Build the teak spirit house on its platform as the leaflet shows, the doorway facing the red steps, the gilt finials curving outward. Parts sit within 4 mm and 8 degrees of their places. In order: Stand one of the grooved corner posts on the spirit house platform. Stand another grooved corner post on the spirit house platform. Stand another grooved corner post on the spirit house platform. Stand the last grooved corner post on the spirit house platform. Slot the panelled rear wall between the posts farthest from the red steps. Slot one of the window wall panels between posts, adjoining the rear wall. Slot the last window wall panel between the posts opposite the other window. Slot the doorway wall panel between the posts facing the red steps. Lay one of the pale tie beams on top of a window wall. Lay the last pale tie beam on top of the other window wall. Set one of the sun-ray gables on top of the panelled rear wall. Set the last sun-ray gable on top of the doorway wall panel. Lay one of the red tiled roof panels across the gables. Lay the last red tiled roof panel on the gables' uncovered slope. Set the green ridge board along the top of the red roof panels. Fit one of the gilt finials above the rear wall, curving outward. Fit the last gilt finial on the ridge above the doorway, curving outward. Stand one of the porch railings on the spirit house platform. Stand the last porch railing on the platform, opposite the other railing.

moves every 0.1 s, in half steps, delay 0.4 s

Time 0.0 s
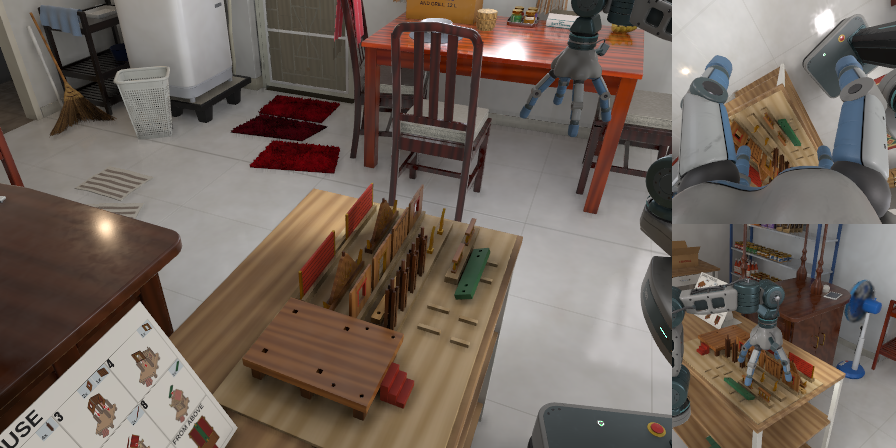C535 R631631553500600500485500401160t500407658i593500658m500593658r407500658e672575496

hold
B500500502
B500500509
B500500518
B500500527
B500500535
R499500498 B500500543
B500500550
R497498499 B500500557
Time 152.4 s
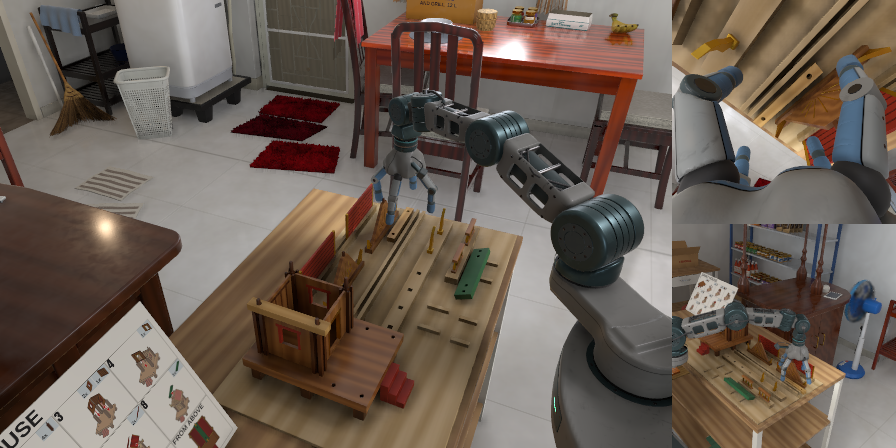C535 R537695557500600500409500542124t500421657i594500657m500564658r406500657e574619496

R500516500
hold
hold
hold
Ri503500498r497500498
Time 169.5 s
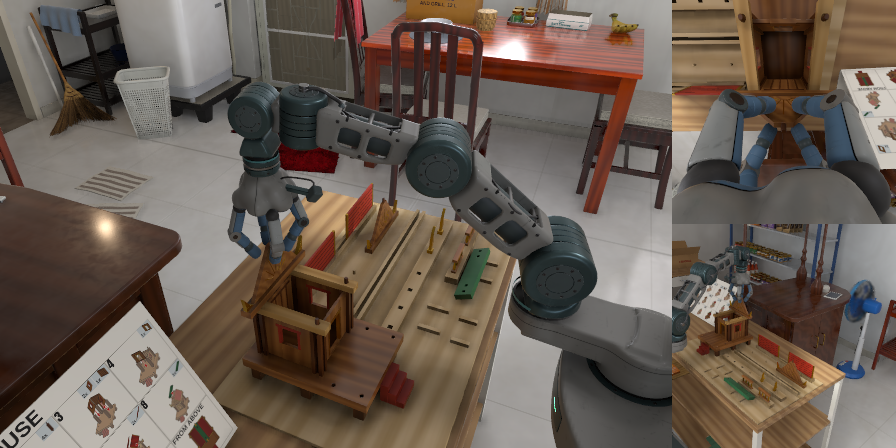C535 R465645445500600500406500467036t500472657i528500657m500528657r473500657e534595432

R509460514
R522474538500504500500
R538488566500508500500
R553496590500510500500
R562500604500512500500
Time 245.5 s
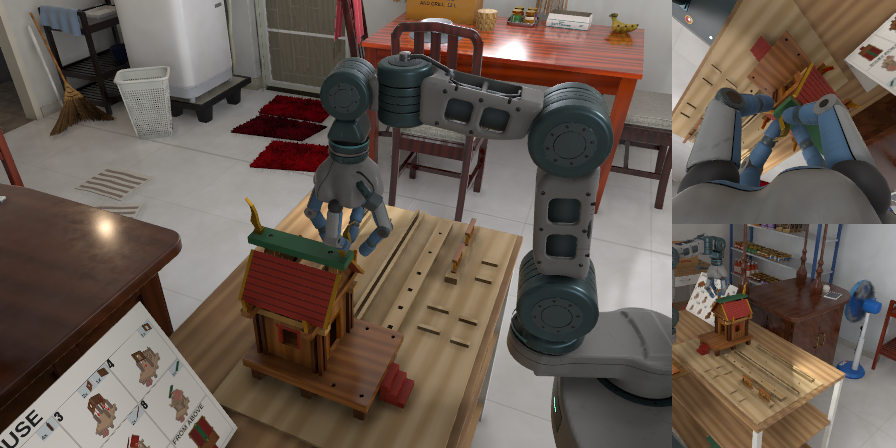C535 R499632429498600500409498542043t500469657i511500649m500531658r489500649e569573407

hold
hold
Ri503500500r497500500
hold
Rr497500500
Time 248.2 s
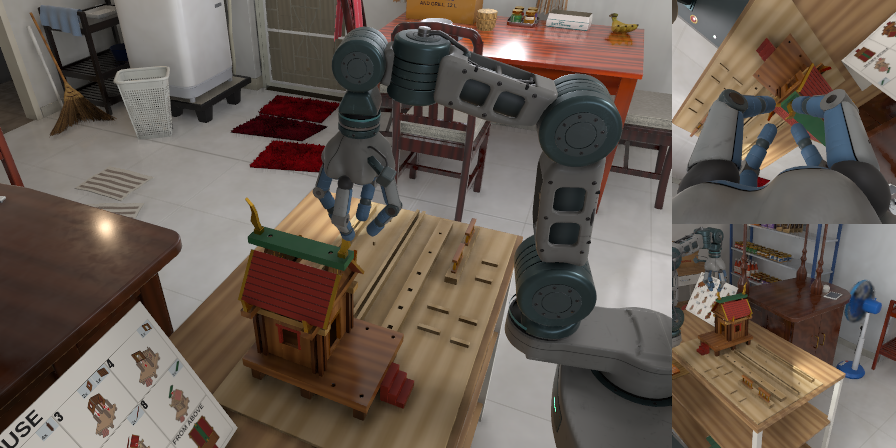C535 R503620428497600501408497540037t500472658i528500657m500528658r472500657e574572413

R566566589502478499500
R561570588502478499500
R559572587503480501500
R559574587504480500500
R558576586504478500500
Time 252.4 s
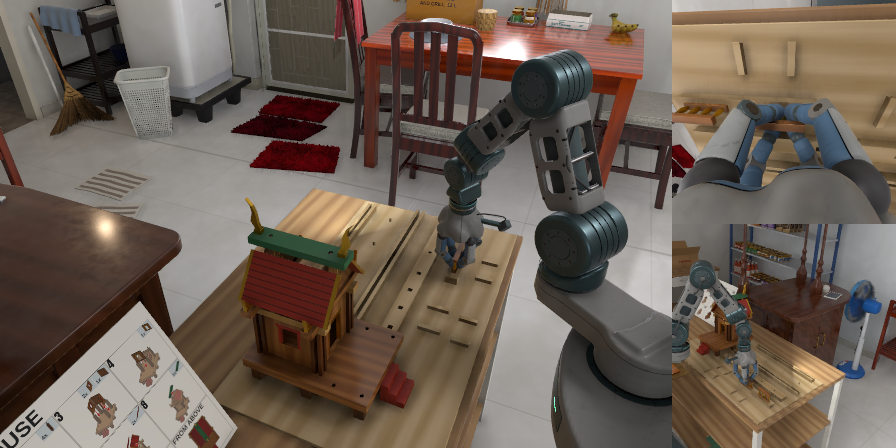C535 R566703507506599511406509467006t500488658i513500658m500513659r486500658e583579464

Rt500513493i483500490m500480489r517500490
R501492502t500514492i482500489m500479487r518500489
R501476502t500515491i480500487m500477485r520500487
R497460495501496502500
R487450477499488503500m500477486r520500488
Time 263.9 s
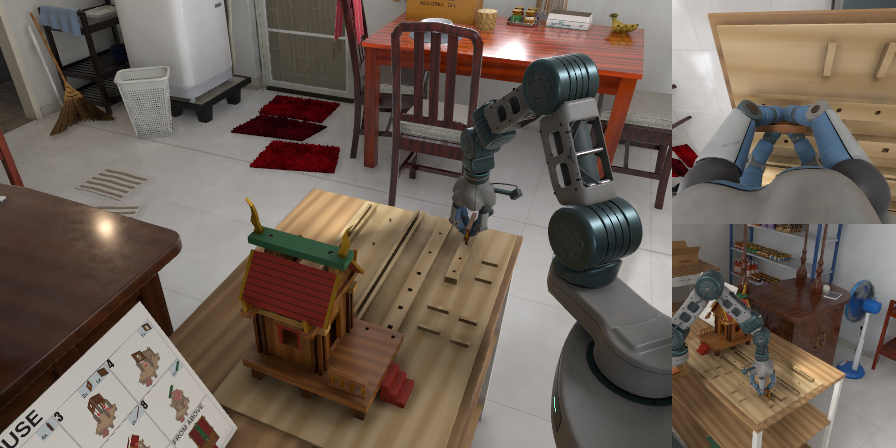C535 R578698533505599511407508465002t500491656i510500657m500512657r488500655e593584477

R436474395498450501500t500513492i479500486r516500490
R435478394500448500500t500513493m501478487
R434480392499448498500m501478487
R434482392499450498500
R434482392499452498500
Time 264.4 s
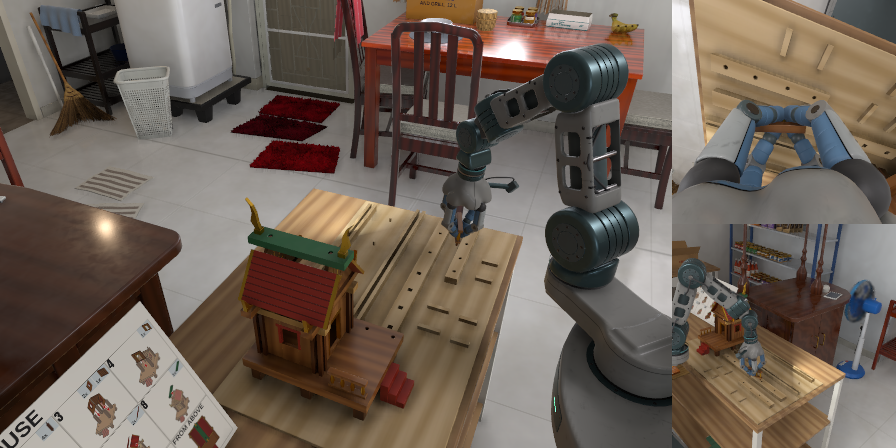C535 R565686512497600509424503435002t500491656i510500657m500512657r488500655e594575459

R437482393499452498500t500511494i481500489m501481489r513500493
R437484393500452500500t500512493i480500487m501479487r515500491
R437486393500452500500t500513493i479500487m501478487r516500491
R435490394499452498500t500509496i484500491m501484491r510500495
R433498394499452498500i485500491m501484491
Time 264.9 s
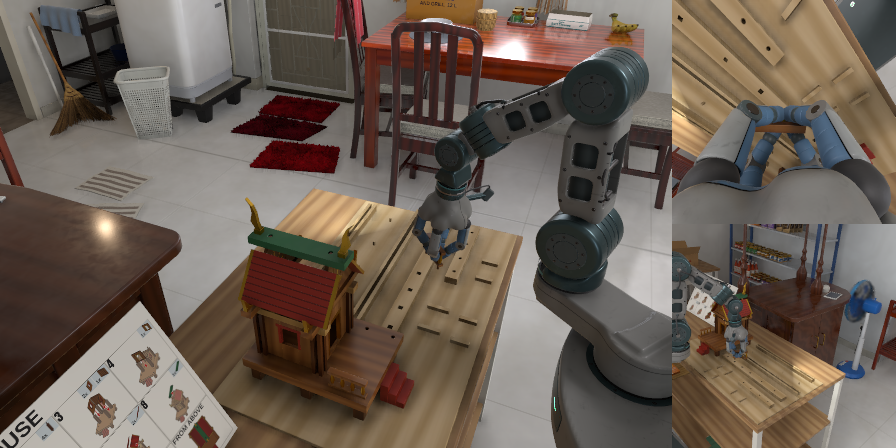C535 R547681484494600508462505408002t500491656i510500657m500512657r489500655e594572441

R432512402500452500500m501484491
R435532418502456499500t500509495m501484491
R446544441502466499500t500510494i484500490m501483490r511500494
R466544470500478500500t500511493i482500488m501481488r513500492
R486532489499490503500t500513493i480500487m501479487r515500491
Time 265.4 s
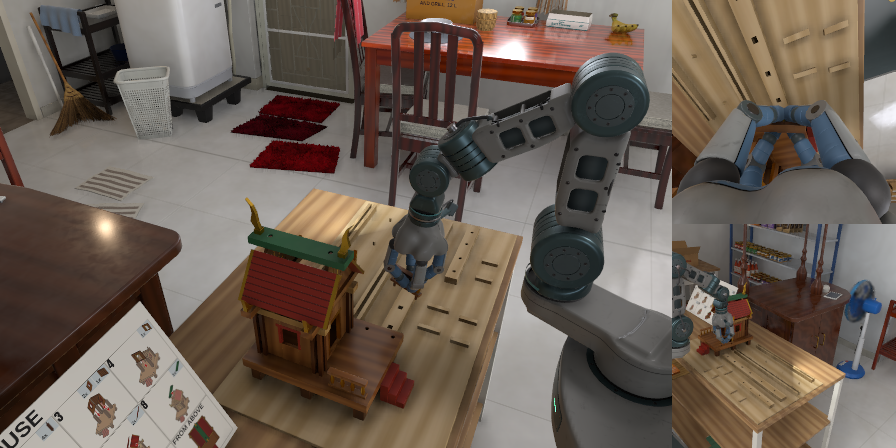C535 R529678455492600505506506400003t500490657i510500657m500512657r488500656e591572433

R497514499t500513493i479500487m501478486r516500491
Rt500511494i481500489m501480488r513500493
R501500502t500509495i485501491m502484490r509501495
Rm502484491
Rm502484491
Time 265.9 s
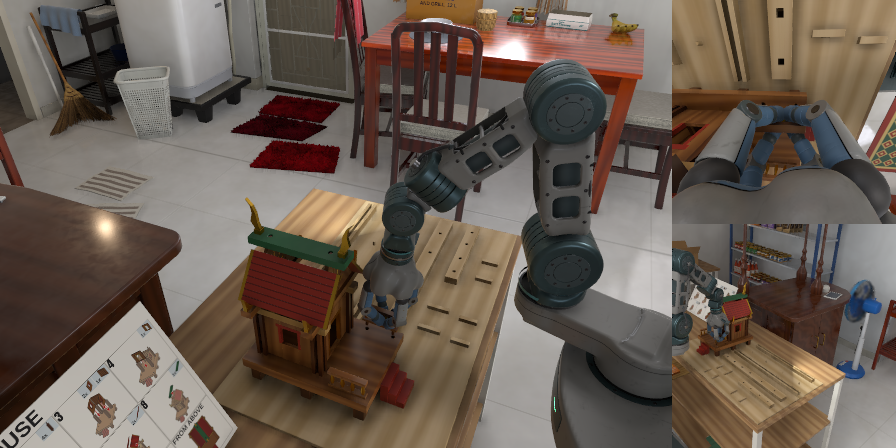C535 R518688441492600504533507406002t500491656i510500657m500512657r488500655e575573431

R501502502501500497500m502484491
R501502502502500495500m502484490
R498504501504500494500m502484490
R498506501m502484490
R498510501503498496500i485501491m502484491
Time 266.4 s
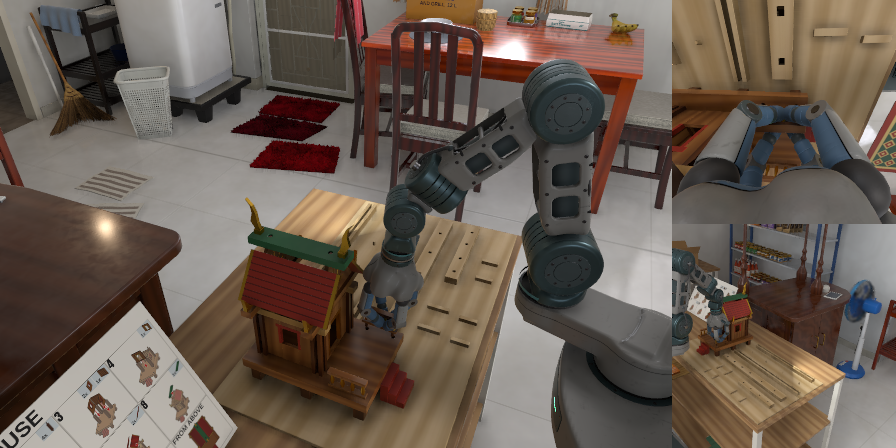C535 R518688441491600504532507406002t500490657i510500657m500512657r488500656e575573431

R501514502i485501491m502484491
R500520500501500497500i485501491m502484491r509501495
R502518499i485501491m502484490r509501495
R500510500i485501491m502484490r509501495
Rt501509495i485501491m502483490r509501495
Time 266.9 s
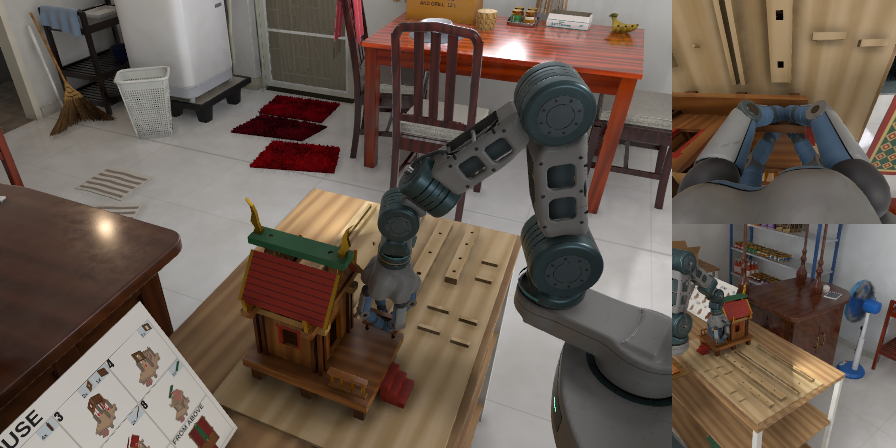C535 R518690442495600506533507406002t500490657i510500657m500512657r488500656e571574431

Rt501510494i483501490m502482489r512501494
Rt501509495i485501491m502484491r509501495
Rt500505498i492500496m501491496r505500498
Rt500501500i499500500m500499500r501500500
R500500500t500498500i502500500m500502500r498500500
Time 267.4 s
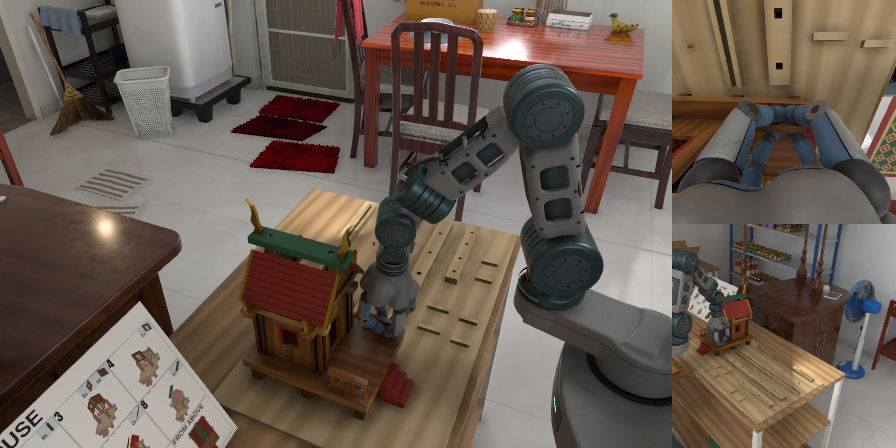C535 R518693442497600507533507406002t500490657i510500657m500512656r488500656e568575431

Rt500496500i504500500m500504500r496500500
Rt500489500i511500500m500509500r490500500
Rt500483500i518500500m500517500r482500501
Rt500487500i513500500m500519500r486500501
Rm500510500r493500501
Rm500501500r500500501
Rr502500500
hold
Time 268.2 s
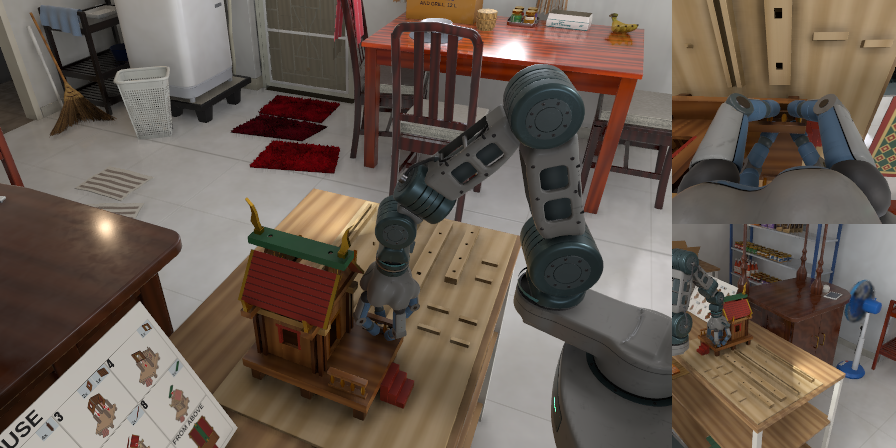C535 R518693442497600507533507406029t500476657i523500657m500524657r475500657e568575431

Rm500498500r501500500
R500490500
R502474499
R503456496
R503438496
R510430502500496500500m500500501
R526432517499492498500
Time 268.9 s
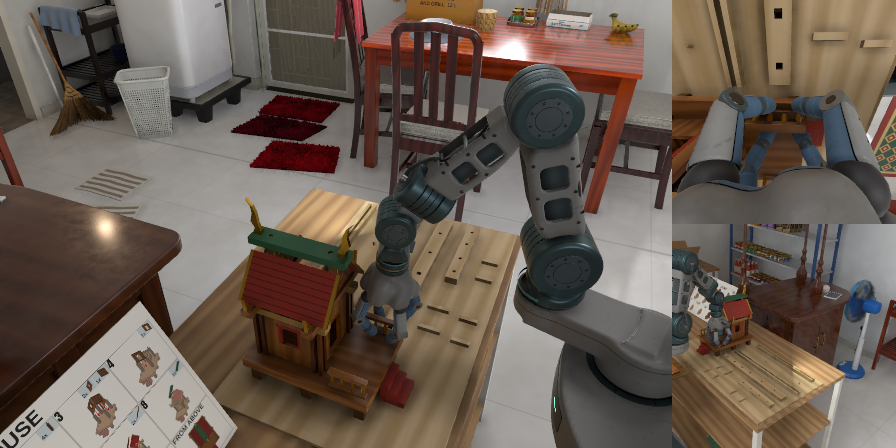C535 R518692442497600507533507406036t500472657i527500657m500528657r472500657e569574431

R541444545496492497500
R552460577492496497500
R553476603492506497500
R544492618494520496500
R535502618496528495500
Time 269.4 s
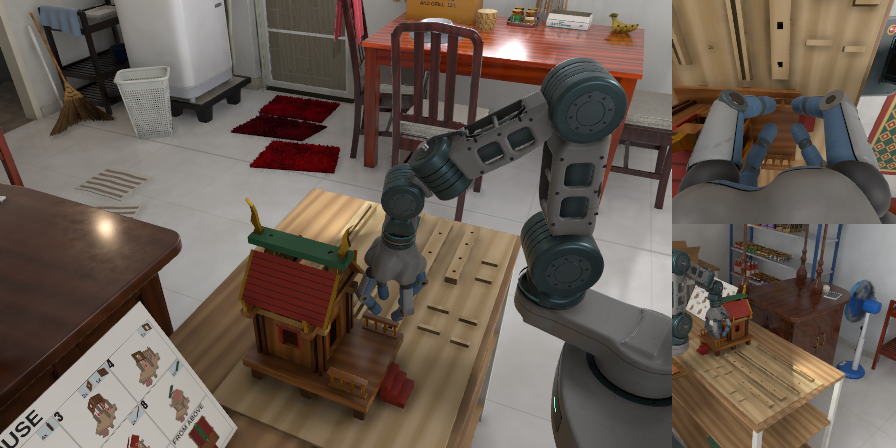C535 R520676442496600507536508407036t500472657i527500657m500528658r473500658e583572430

R534504610496526495500
R532504591498520496500
R523504564500512500500
R513504538
R505502515502502499500
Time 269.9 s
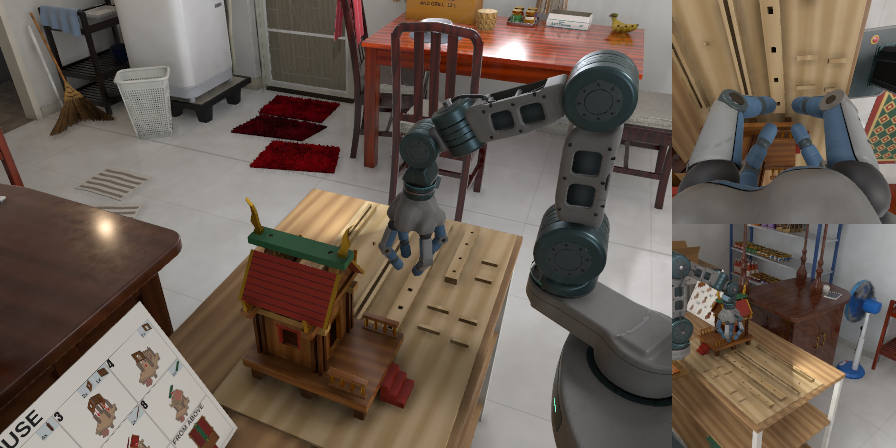C535 R533671469499600501526501404036t500472657i527500657m500528658r473500658e590572439

hold
hold
hold
hold
hold
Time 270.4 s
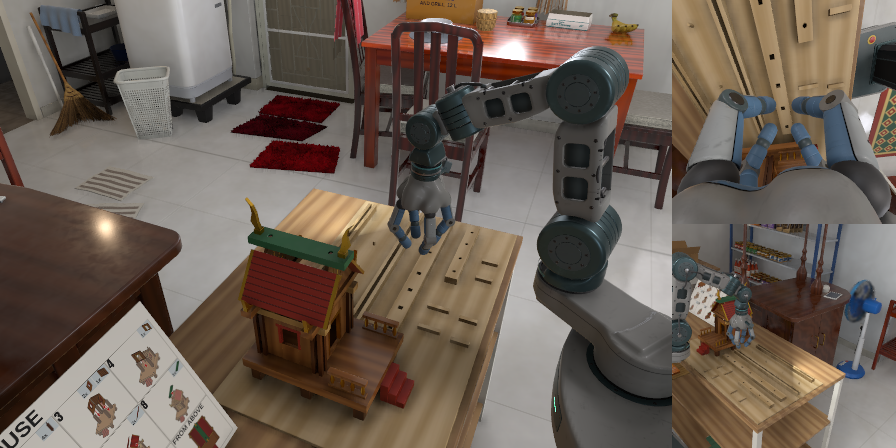C535 R538672484500600499516499401036t500472657i527500657m500528658r473500658e589573446

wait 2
Rt500489501i511500500m500511500r489500500
Rt500477501i523500500m500523500r477500500
Rt500467500i534500500m500533500r466500500
Rt500464500i538500500m500538500r462500500
Rt500466499i540500499m500540499r460500499
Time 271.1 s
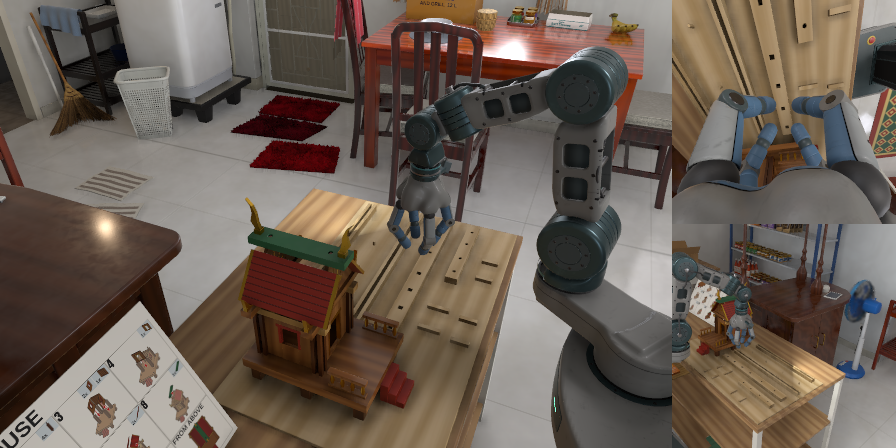C535 R538672484500600500516500401037t500472657i528500657m500528658r472500658e589573446

Rt500470500i535500499m500536499r465500499
Rt500481500
Rt500488499r488500499
Ri504500500
hold
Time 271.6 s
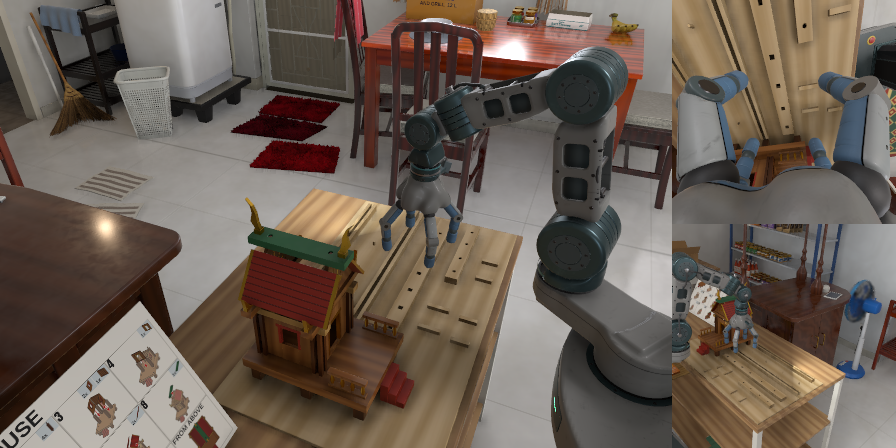C535 R538672484500600500516500401134t500423658i576500658m500576659r424500659e589573446

hold
hold
hold
hold
hold
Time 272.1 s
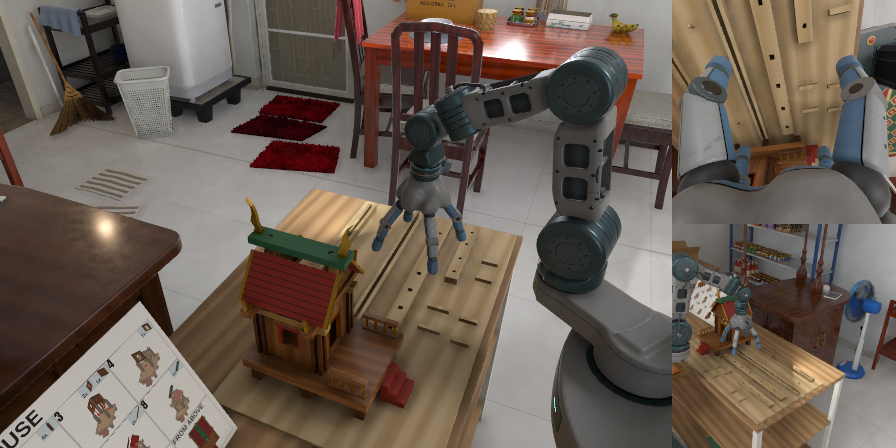C535 R538672484500600500516500401160t500407657i594500657m500594658r406500657e589573446

hold
hold
hold
hold
hold
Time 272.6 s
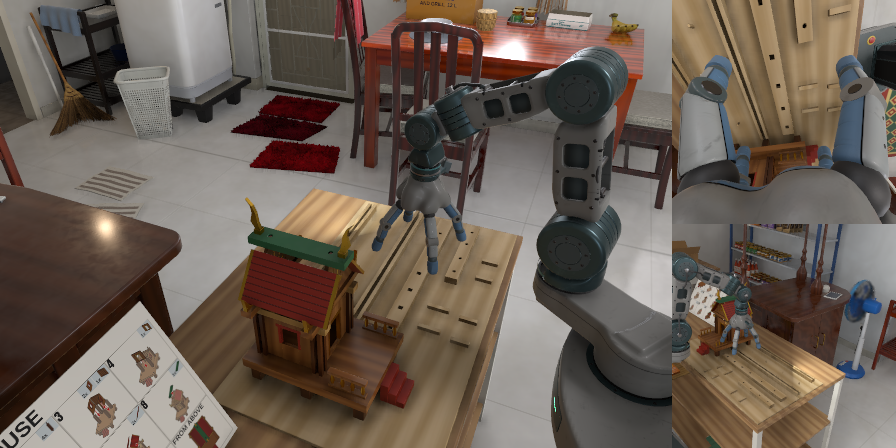C535 R538672484500600500516500401160t500407657i594500658m500594658r406500657e589573446

done
